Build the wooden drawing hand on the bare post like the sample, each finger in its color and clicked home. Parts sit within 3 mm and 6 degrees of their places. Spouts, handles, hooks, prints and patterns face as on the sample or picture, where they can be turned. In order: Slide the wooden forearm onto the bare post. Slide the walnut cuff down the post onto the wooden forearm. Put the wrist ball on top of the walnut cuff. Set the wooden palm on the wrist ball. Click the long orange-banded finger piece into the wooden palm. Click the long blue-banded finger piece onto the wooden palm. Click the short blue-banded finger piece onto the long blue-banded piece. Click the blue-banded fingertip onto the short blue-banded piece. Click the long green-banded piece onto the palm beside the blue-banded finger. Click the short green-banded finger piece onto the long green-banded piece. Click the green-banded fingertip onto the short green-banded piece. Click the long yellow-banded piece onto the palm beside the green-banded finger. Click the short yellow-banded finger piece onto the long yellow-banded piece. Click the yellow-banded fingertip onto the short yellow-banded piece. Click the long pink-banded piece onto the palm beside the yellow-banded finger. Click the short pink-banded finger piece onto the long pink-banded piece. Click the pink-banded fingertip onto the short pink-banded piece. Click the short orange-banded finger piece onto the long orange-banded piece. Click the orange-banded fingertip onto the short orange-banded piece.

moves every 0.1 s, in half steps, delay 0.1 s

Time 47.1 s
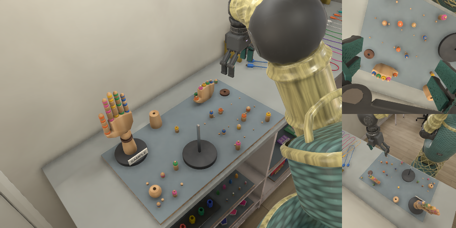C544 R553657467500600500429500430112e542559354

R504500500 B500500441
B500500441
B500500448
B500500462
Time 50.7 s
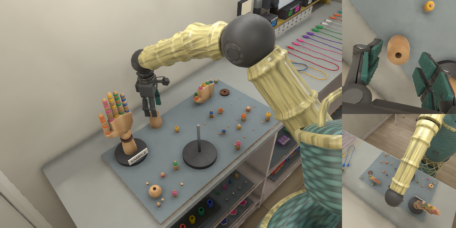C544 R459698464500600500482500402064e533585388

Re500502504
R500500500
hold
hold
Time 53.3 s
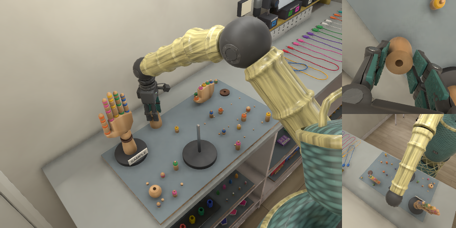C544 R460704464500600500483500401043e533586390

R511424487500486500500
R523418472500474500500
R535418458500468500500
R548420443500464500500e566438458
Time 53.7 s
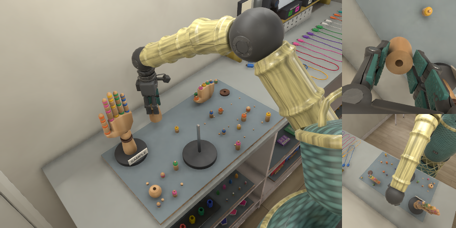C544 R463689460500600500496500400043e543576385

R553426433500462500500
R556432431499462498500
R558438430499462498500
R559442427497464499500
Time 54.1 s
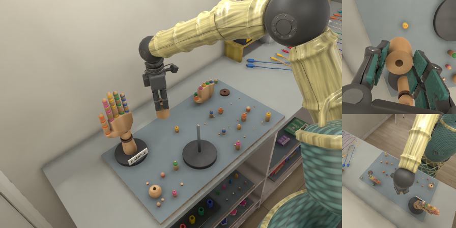C544 R475673446500600501525501403043e560563375

R561444423497464499500
R563446422499462498500
R561452423499464498500e587468459
R558460430497466499500e582474465
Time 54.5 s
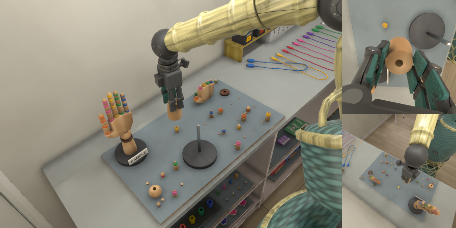C544 R488661429500600501550501414043e580554366

R544476445497474499500e564484478
R528490465499484498500
R513498483499492498500
hold
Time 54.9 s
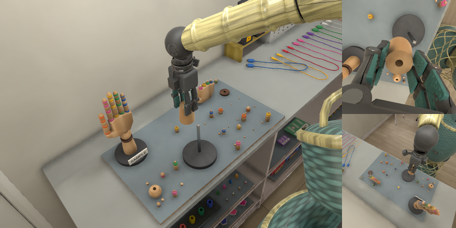C544 R496657419500600500564500423043e590552362

hold
hold
R516504495
R533506492e537498508
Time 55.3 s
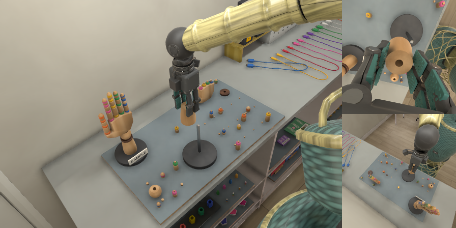C544 R497657419500600500565500424043e591552362

R539506491e555502525
R534508494e553506533
R519512496e531506524
R505514497
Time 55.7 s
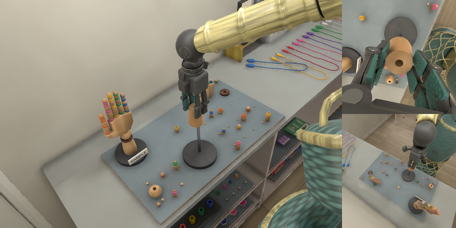C544 R504659417500600500565500424043e601552367

R499518498
R500524500
R500540500
R500556500
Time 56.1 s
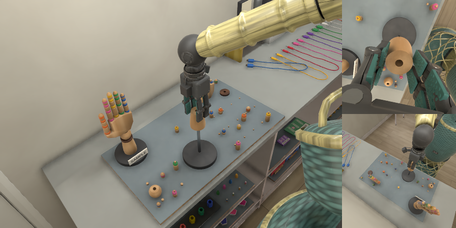C544 R505664417500600500565500424043e599553369

R500572500
R500582500
R500584500
R500584500
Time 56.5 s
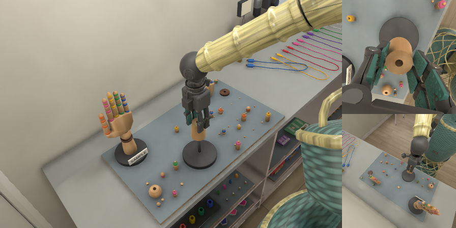C544 R505680417500600500564500424043e592555374

R500580500
R500572500
R500552500
R500530500
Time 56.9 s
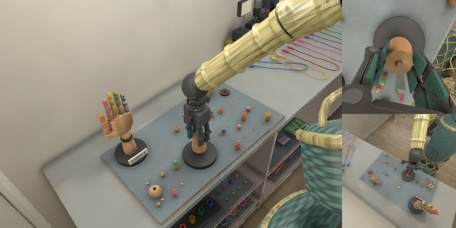C544 R505697417500600500565500424043e584559380

R500512500
hold
hold
R500500500500500500521
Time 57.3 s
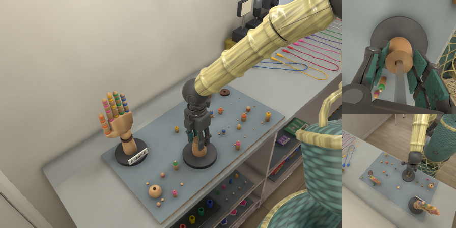C544 R505699417500600500564500424043e583559380

R500498500
hold
hold
hold
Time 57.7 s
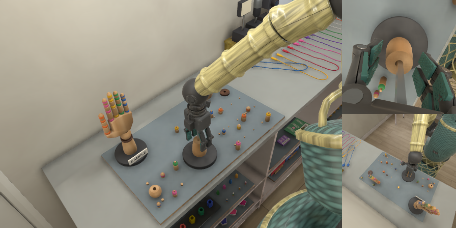C544 R505699417500600500564500424064e583559380

hold
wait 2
R499480498
R503462505
R519464531
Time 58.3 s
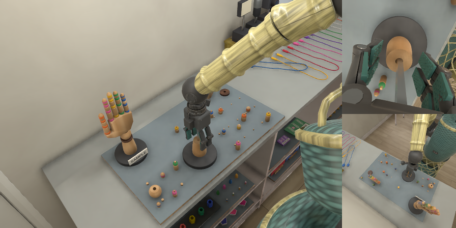C544 R505695417500600500565500424064e586558379

R537480562e536504518
R550494582
R554498589500500500503
R556502592
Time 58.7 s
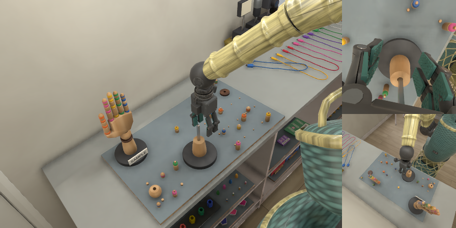C544 R514692433500600499565500424066e595560386

R554506593
R552508595
R552508595
R552510595
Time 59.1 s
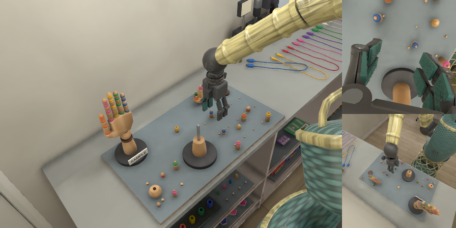C544 R526694454499600499565500424067e603565396

R550512594
R548516595
R545518594
R542520596
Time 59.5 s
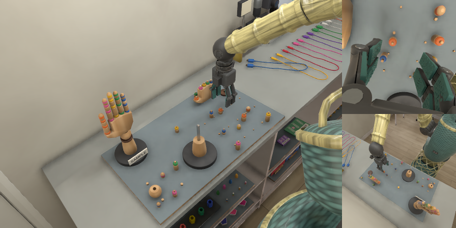C544 R537697474500600499565499424067e609573407

R540522597
R536528598
R527534596
R513542591
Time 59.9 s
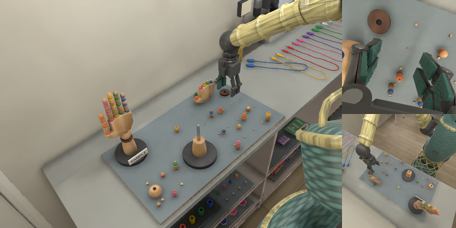C544 R544703496500600499565499424067e611583419

R498546578
R487540552
R483528526
R486512508
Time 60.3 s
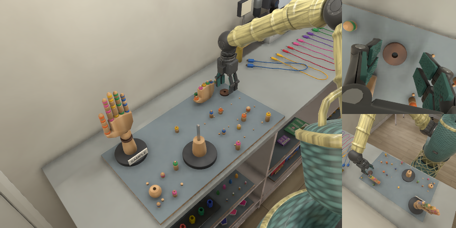C544 R543712508500600499564499424067e606592428

hold
R497500499
hold
hold
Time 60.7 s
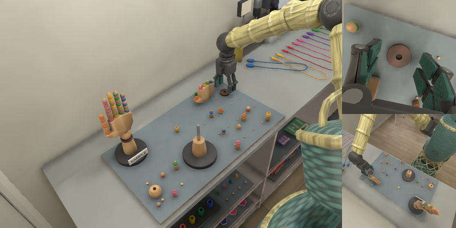C544 R542712509500600500564500424067e605592428

hold
R499498498
hold
R499498498
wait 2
R499500498
R498506497
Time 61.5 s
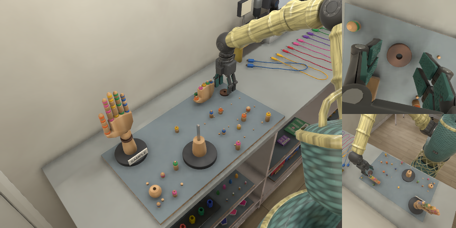C544 R542712508500600500564500424067e605592428

R497518495
R497528495
R498530497
R499520498500500500460
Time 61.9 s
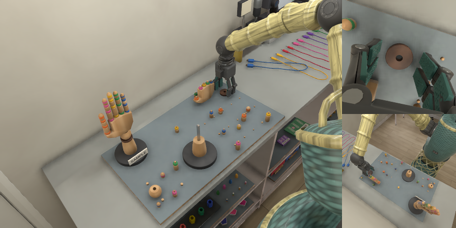C544 R542717508500600500565500424067e604594430

R499506498500500500460
R499498498502500499460
R499498498502500499460
R499498498500500500490
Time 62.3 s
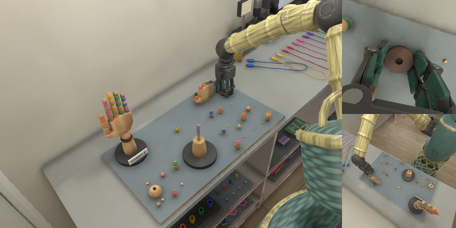C544 R541718507500600500565500424045e603594430

R500498500500500500490
R500498500500500500490
hold
hold
R500500500
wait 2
R499474498
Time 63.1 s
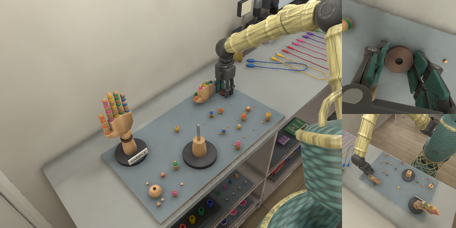C544 R542718508500600500565500424044e603594430

R501448495
R512432474
R518434449
R508436428
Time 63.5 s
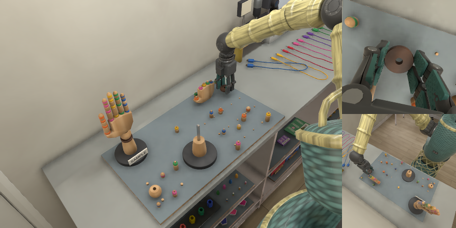C544 R543708504500600500565500424044e608586422

R491438415
R475444408
R465448404
R463454403
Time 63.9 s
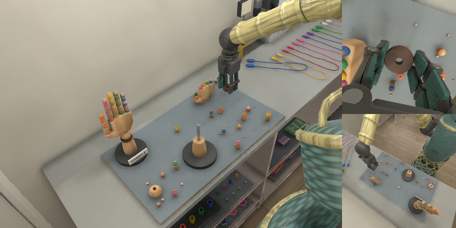C544 R541695485500600501565501424044e610574408

R458456404
R455460406
R450462406
R448464405
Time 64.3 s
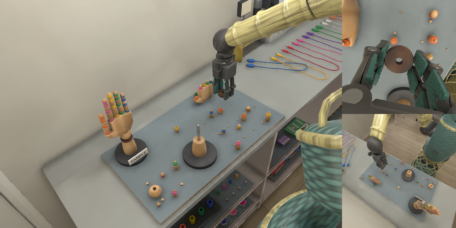C544 R532686465500600501565500424044e608565395

R447464404
R447466404
R445468405
R443470406
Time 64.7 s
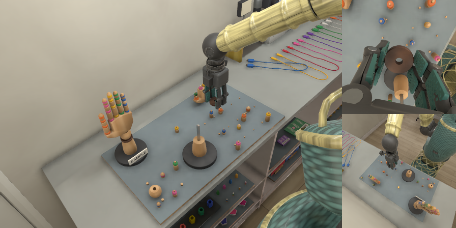C544 R521678444500600501565500424044e603558383

R442472404
R444474408498500501500
R447478415
R458488434
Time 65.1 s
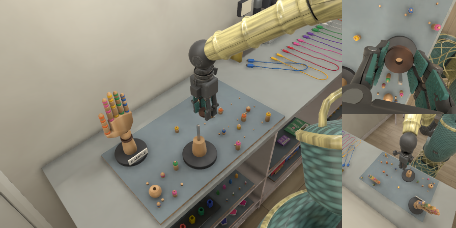C544 R510672425501600501564500423044e598554371

R471498457
R486500480
R494500494
hold
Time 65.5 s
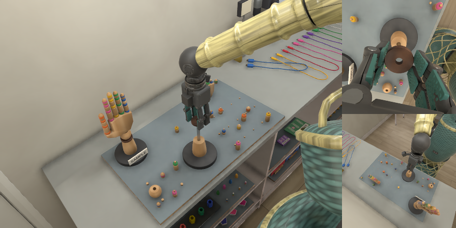C544 R505671417500600500564500423044e596554369

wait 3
R500500500
R501500502
hold
R500500500
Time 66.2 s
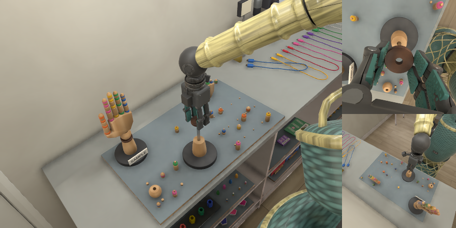C544 R505671417500600500564500424044e596554369

hold
hold
R499504498
R499508498
R499512498
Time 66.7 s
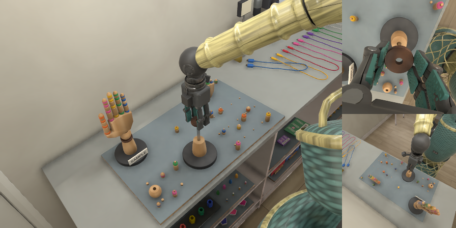C544 R504672417500600500564500424044e596554370

R500514500
R502518499
R502524499
R500532500
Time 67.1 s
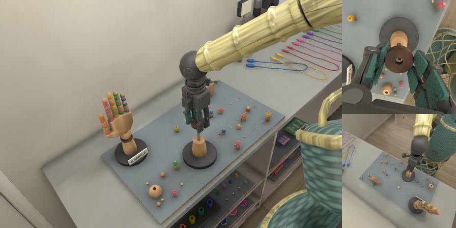C544 R505676417500600500565500424044e594554371

R500542500
R499554498e469506514
R499562498e463508516
R500558500
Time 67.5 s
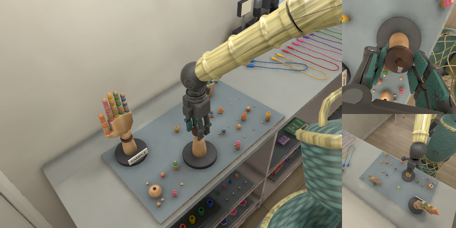C544 R505688417500600500564500424044e588556374

R500548500
R500532500
R500520500
hold
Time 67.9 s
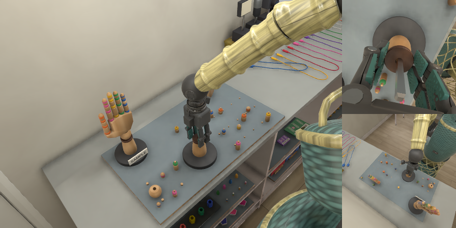C544 R505695417500600500564500424045e584558377

hold
R500500500
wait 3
R500500500500500500522
hold
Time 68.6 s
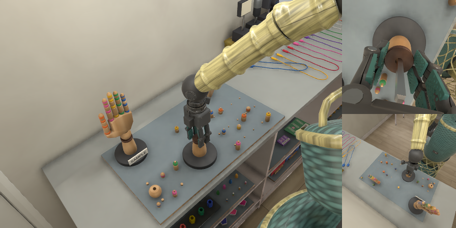C544 R505695417500600500564500424049e584558377

hold
hold
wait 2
R499482498
R497468495500498500500
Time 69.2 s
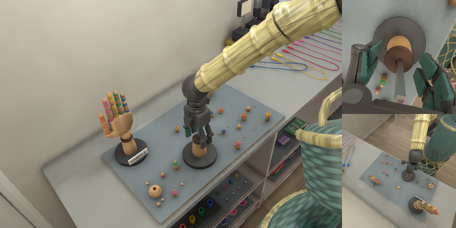C544 R505695417500600500564500424067e585557377

R480470479500486500500
R461486463500474500500
R446500453500466500500
R440508447500462500500
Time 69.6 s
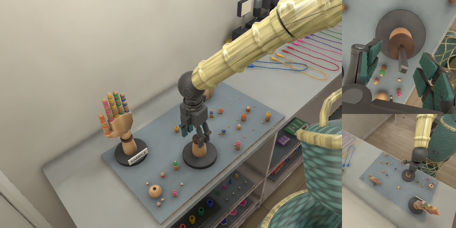C544 R499690411500600500574500433067e584557376

R442512446500462500500
R442514446498462501500
R442516446498462501500
R442518446498462501500
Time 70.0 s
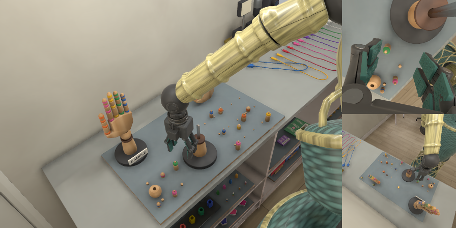C544 R486693400500600500590500457067e575560379

R441520445498462501500
R442524446498460501500
R445526447498462501500e447520509
R446528449501462502500e445522505
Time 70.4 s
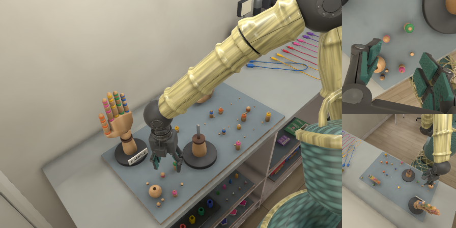C544 R474697388501600500599499485067e564565382

R449534451501462502500e446526511
R455536460498466501500e450528514
R469532472498474501500e462524514
R483526484498482501500e477516512
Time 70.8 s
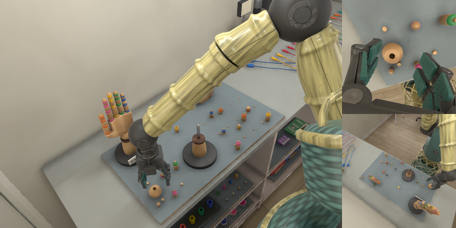C544 R463705379501600500599499512067e553570384

R494514494e490508506
Re499502503
hold
hold
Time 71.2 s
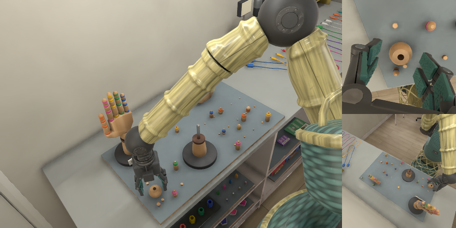C544 R462707377500600500598500517067e552571385

R504512500
R506524499
R503536498
R502542499
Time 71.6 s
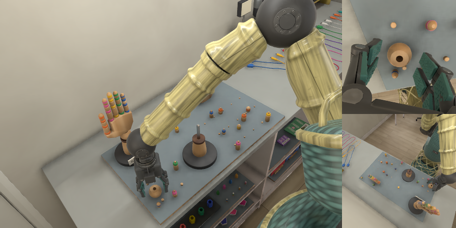C544 R463712377500600499599500517067e549573385

R500538500
R500526500
R500512500
hold
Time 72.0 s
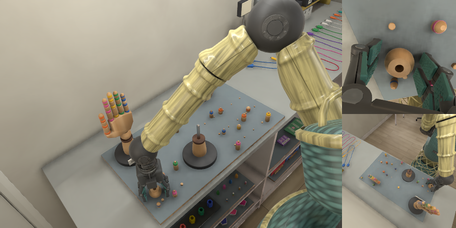C544 R463718377500600499599500517067e546575386

hold
R500500500502500499460
R500498500502500499460
R499498498500500500460
R500498500498500501460
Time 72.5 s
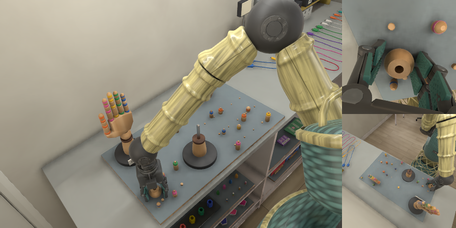C544 R463718377501600500599499517042e545575385

R500500500500500500490
R500500500500500500490
R501500497500500500490
hold
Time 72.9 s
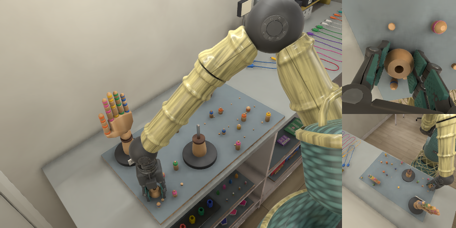C544 R463718377500600500599500517042e546575385

hold
hold
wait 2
R500474500
R501448502500502500500
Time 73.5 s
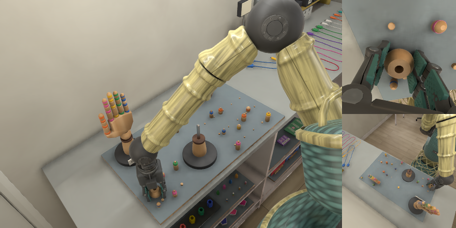C544 R463718377500600500599500517042e547574385

R510428508500514500500
R520424518500526500500
R532422530500534500500
R541424541500538500500
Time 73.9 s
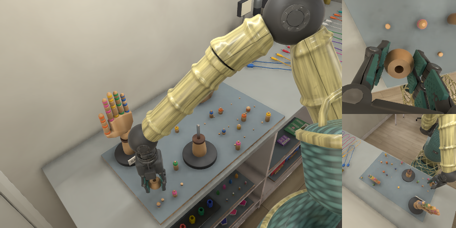C544 R466702380500600500600500504042e559567382

R550428547500538500500
R553432550499538498500
R555436553501538497500
R556440555502538499500
